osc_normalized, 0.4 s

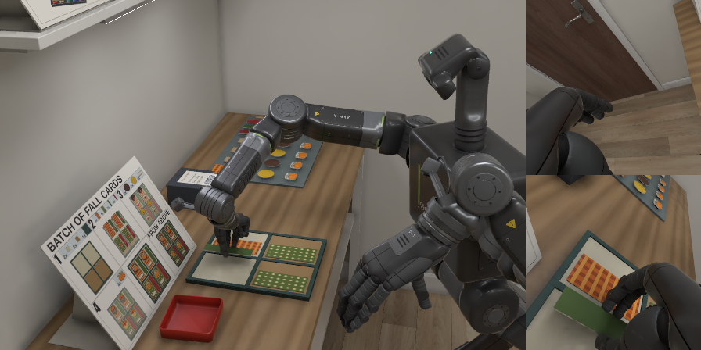R 525 -222 853, 0 -1 -100, -43 -90 1, 24, tips 15 26 124, 24 65 125, 6 65 125, -10 43 56, -22 42 51. L 360 422 1168, 0 0 -100, -100 0 0, 96, tips 15 12 123, 21 -106 124, 4 -106 125, -13 -107 122, -28 -104 102. Base. Camera 623 1034 1725, -13 -87 -47, -99 17 -3

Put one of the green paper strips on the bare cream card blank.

[0.006, -0.010, -0.115, 0.000, 0.000, 0.000, 0.53, -0.008, -0.077, 0.018, 0.009, 0.039, 0.007, 0.000, 0.033, 0.007, 0.000, 0.000, 0.000, 0.000, 0.000, 0.000, 0.003, 0.001, -0.001, 0.000, 0.000, 0.000, -1.00, 0.000, 0.000, 0.000, 0.000, 0.000, 0.000, 0.000, 0.000, 0.000, 0.000, 0.000, 0.000, 0.000, 0.000, 0.000, 0.000, 0.000, 0.000]
